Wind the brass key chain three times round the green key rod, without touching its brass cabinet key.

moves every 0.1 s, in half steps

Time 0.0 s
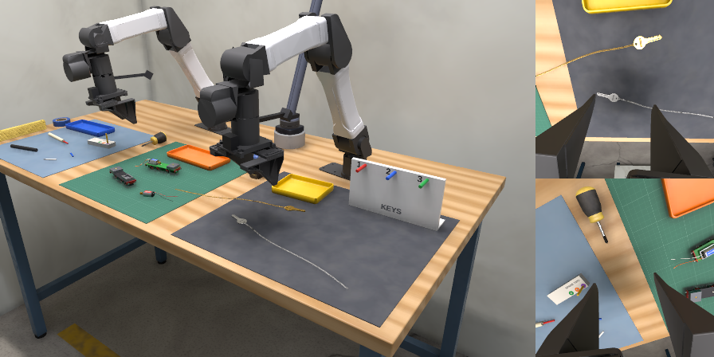C524 R394603591503600502569499428075 L497605485502600502569500428075

hold
L488500508499508503500
L466502519495522506500
L442506535494534506500
L421508550494538506460
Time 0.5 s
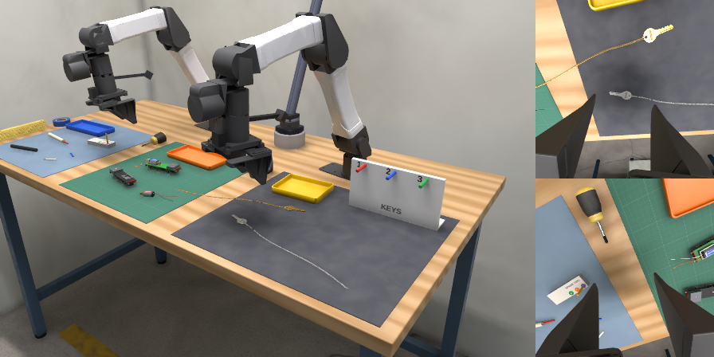C524 R394603591503600502569499428075 L491606488499600500561500420075

L411508557495540506460
L406510556497538503481
L404510555497538503500
L403512557497538503500
L405512559497540503500
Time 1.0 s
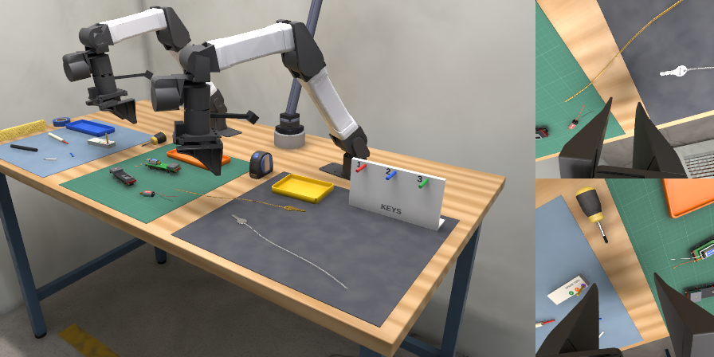C524 R394603591503600502569499428075 L467608502494600498530500405033

L404512563497540503500
L406512563495540506500
L408516562495540510500
L415522556493540511500
L425532548492540509500
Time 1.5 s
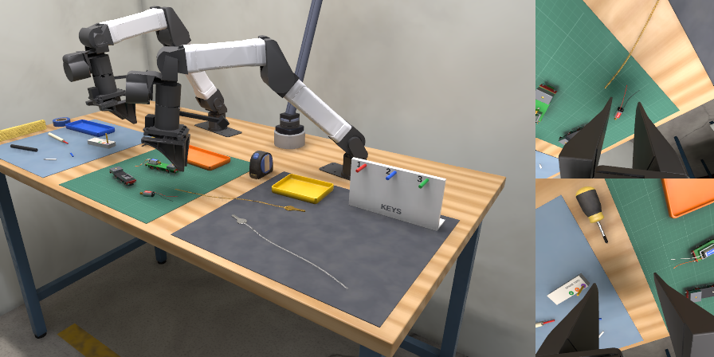C524 R394603591503600502569499428075 L445611516486599497499497400033

L446538536494540502500
L471540522496540495500
L488532510496530493500
hold
L498506501499506498500
